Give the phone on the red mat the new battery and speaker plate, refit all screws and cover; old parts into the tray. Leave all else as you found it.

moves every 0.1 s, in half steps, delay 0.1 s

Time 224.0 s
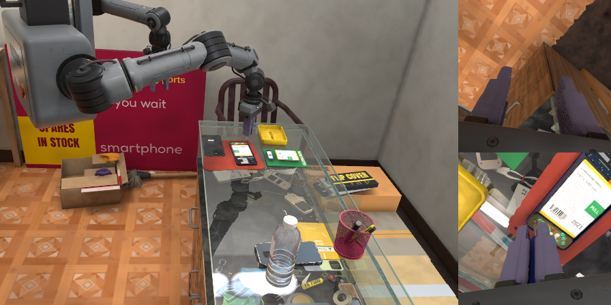C530 R533678598500600500459500409009e494583537 L440667663500600500582500557051e371587682

R498504501500380500500e499500503
R498504501500382500500e501504502
R497504499500382500500e502508503
R497504499500380500500e502504499
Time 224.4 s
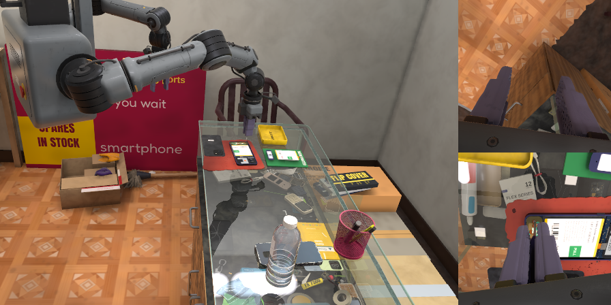C530 R533678598500600500547500411009e494583537 L440667663500600500582500557051e371587682

R497504499500380500500e502504499
R497504499500382500500e502504499
R497504499498382501500e499502503
R497504499498388501500e502508499
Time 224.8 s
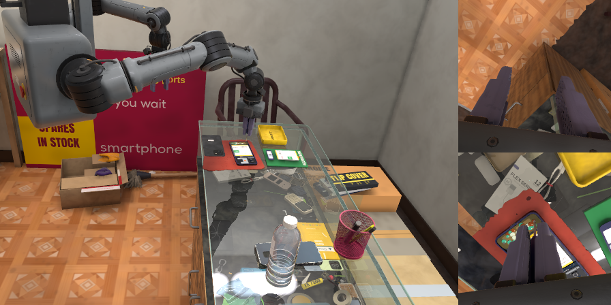C530 R532678598500600500598500481009e494583537 L440667663500600500582500557051e371587682

R497504499500402500500e504514500
R499504498500434500500
R499504498500472500500
hold
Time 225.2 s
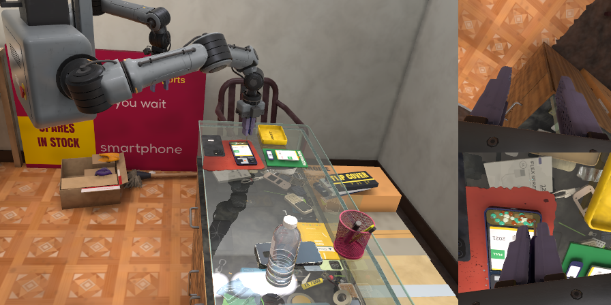C530 R532678598500600500587500549009e494584537 L440667663500600500582500557051e371587682

hold
hold
R499498498
R499492498500508500500
R500492500500550500500
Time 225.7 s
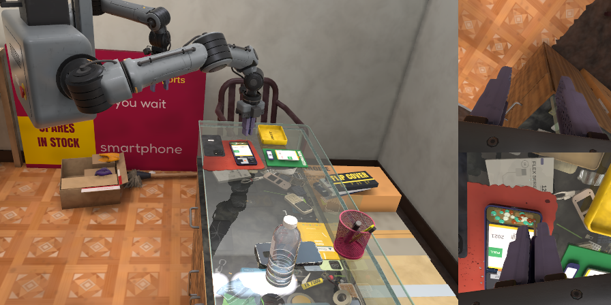C530 R532678598500600500586500551009e494584537 L440667663500600500582500557051e371587682

R501496502500594500500
R501500502500612500500
R500500500500616500500
R500500500500616500500e503514501
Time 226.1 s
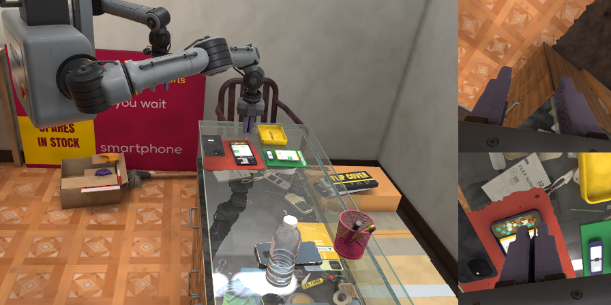C530 R532676598500600500600500494009e496588536 L440667663500600500582500557051e371587682

R502500499500616500500e500500500
R502500499500616500500
R500500500500616500500e500502500
R499500498500616500500e498494501
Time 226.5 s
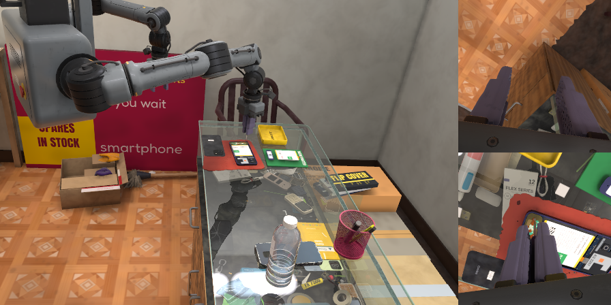C530 R532676598500600500557500418009e496590536 L440667663500600500582500557051e371586682

R500500500500618500500e499494498
R500500500500618500500
R499500498500616500500e502504499
R499500498500616500500e499492498
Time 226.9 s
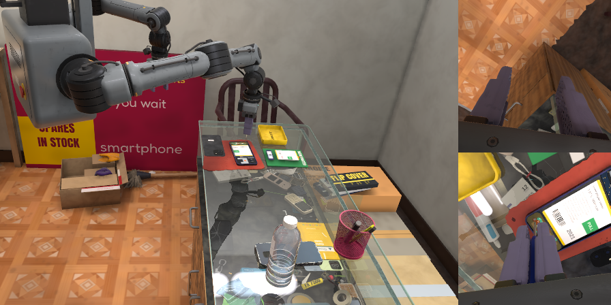C530 R532676598500600500471500404009e496590536 L440667663500600500582500557051e371587682

R500500500500616500500
R500500500500618500500e500502500
R499500498500618500500e500498500
R498498501500616500500e499492498
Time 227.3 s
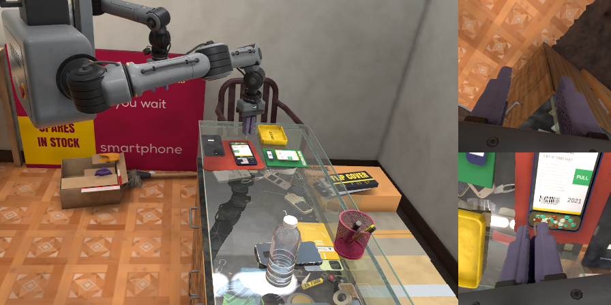C530 R532677598500600500407500463009e496590536 L440667663500600500582500557051e371587682

R500500500500618500500e500500500
R500500500500616500500e500502500
R499504498500616500500e501500497
R498502501500618500500
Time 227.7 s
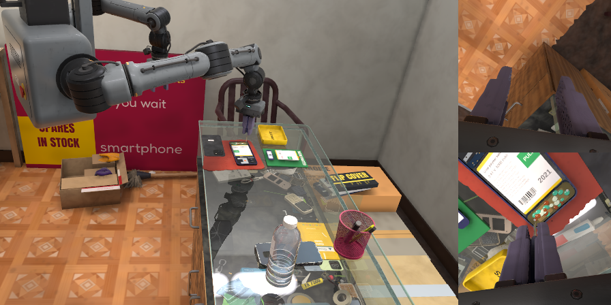C530 R532677598500600500413500549009e496590536 L440667663500600500582500557051e371587682

R499502503500610500500
R500504500500566500500e502508499
R502504499500522500500
R500504500
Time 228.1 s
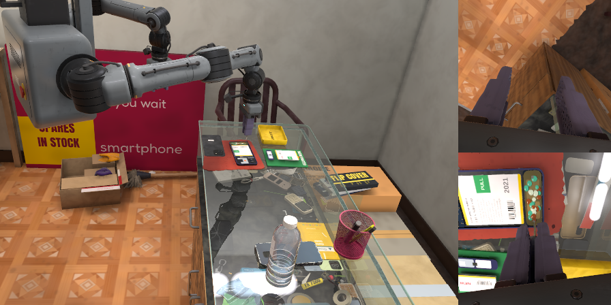C530 R532677598500600500466500594009e496592536 L440667663500600500582500557051e371587682

R498506501500496500500e499492498
R500504500500478500500e497484499
R499504498500454500500
R499504498500432500500
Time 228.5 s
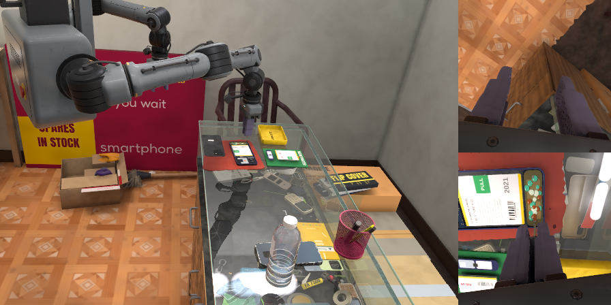C530 R532678598500600500464500593009e496590536 L440667663500600500582500557051e371587682

R499504498500414500500
R499504498500398500500
R499504498500386500500
R499504498499382498500
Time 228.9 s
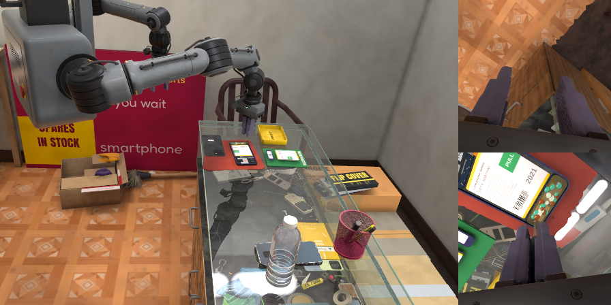C530 R532678598500600500416500554009e496587536 L440667663500600500582500557051e371587682

R500504500499380498500
R500504500498384501500
R500504500498386501500e498500504
R499504498500386500500e503508498
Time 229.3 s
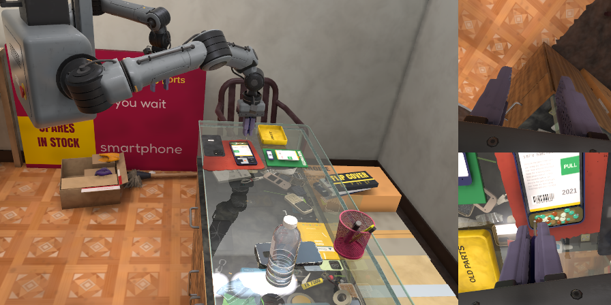C530 R532678598500600500405500469009e494582537 L440667663500600500582500557051e371587682

R499504498500386500500e502504499
R500504500500384500500e500502500
R498504501500382500500e499500503
R497504499500382500500e500502504
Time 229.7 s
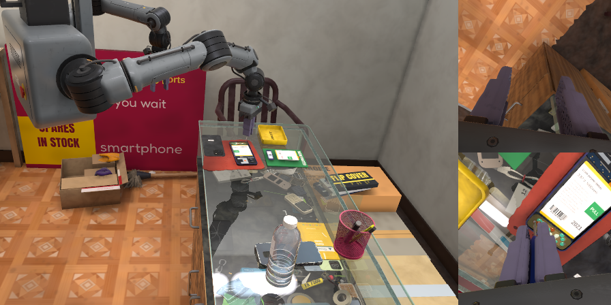C530 R532678598500600500452500412009e494583537 L440667663500600500582500557051e371587682

R497504499499382498500e501502502
R497504499500382500500e499500503
R497504499498380501500e499504503
R497504499498382501500e500504500
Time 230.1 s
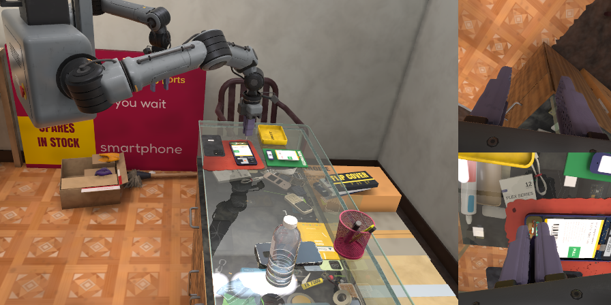C530 R532678598501600500539500408009e494583537 L440667663500600500582500557051e371587682

R497504499500382500500e501502502
R497504499500382500500e502502499
R497504499498382501500e500504500
R497504499498390501500e501508502
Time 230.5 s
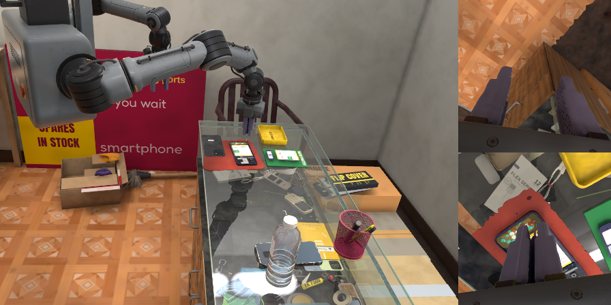C530 R532678598500600500596500473009e494583537 L440667663500600500582500557051e371586682

R497504499498404501500e505516497
R497504499500438500500
R499504498500476500500
hold
